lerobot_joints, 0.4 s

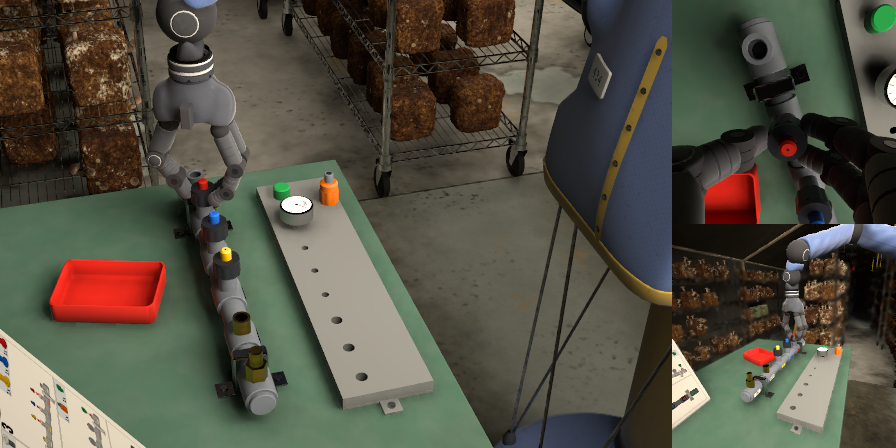R joints 124 29 -121 111 -67 22 9, 716 -122 83, 0 1 -100, -93 36 0, 24, tips 0 -23 176, 15 23 178, -15 23 177. Torso joints 571. Camera 832 1075 862, -21 -79 -58, -97 25 1
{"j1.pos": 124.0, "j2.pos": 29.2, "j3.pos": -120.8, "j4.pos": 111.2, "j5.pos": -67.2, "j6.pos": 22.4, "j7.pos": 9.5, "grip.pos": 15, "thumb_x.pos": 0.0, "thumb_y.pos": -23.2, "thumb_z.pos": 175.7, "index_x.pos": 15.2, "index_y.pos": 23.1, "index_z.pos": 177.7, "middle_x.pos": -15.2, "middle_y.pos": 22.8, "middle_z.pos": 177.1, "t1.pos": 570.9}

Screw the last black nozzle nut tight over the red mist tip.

{"j1.pos": 121.4, "j2.pos": 30.8, "j3.pos": -116.7, "j4.pos": 111.2, "j5.pos": -71.1, "j6.pos": 21.1, "j7.pos": 54.0, "grip.pos": 6, "thumb_x.pos": 0.0, "thumb_y.pos": 1.7, "thumb_z.pos": 164.7, "index_x.pos": 15.2, "index_y.pos": 2.6, "index_z.pos": 169.7, "middle_x.pos": -15.2, "middle_y.pos": 4.1, "middle_z.pos": 170.2, "t1.pos": 571.0}
